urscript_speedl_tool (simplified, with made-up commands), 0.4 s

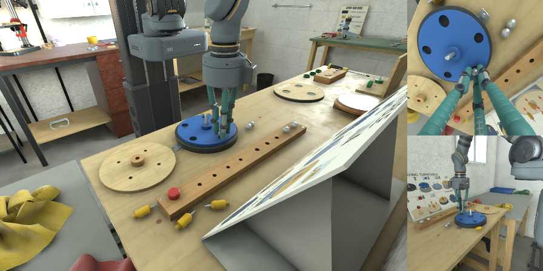R 43 307 502, -1 100 0, 84 0 54, 18. Base. Camera 1213, -1 54 84, 100 3 0

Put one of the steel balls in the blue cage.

speedl(in_tool([0.000, 0.000, 0.015, 0.01, -0.02, 0.00]), a=5)
rq_move(188)
set_base([0.000, 0.000, 0.000])
